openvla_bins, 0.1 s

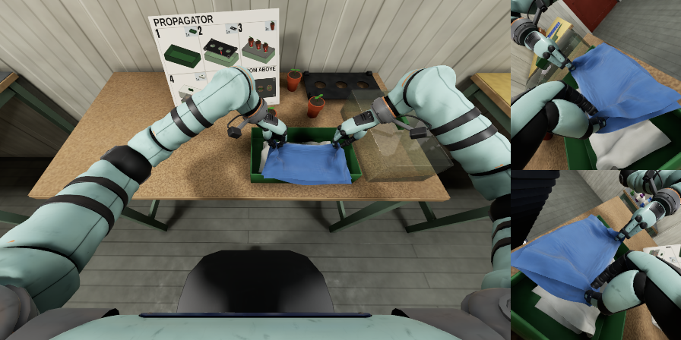R 251 -72 501, 0 50 87, -100 -1 0, 0, tips 13 38 101, 13 52 104, 6 38 53. L 51 -72 502, 0 50 87, -100 -1 0, 0, tips 13 -43 102, 13 -55 104, 6 -38 53. Base. Head 0 50. Camera 495, 0 -49 -87

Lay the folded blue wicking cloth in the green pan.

128 122 141 128 128 128 0 128 128 128 128 128 128 128 128 128 128 122 140 128 128 128 0 128 128 128 128 128 128 128 128 128 128 128 128 128 128
